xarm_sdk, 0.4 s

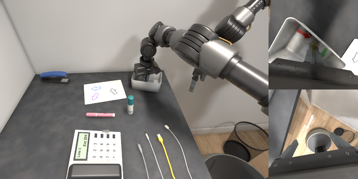R 457 13 61, 0 0 -100, 0 -100 0, 110. L 677 160 17, 0 0 -100, 47 88 0, 9. Camera 287 687 545, 49 -57 -66, -73 -68 4
right.set_servo_cartesian([456.8, 13.5, 61.1, 179.9, 0.0, 0.1])
right.set_gripper_position(850)
left.set_servo_cartesian([676.5, 159.6, 17.3, 180.0, -0.1, 151.8])
left.set_gripper_position(69)

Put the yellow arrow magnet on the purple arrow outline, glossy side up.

right.set_servo_cartesian([456.9, 13.6, 61.0, 180.0, 0.0, 0.1])
left.set_servo_cartesian([680.2, 151.4, 23.9, 180.2, 0.3, 138.3])
left.set_gripper_position(0)
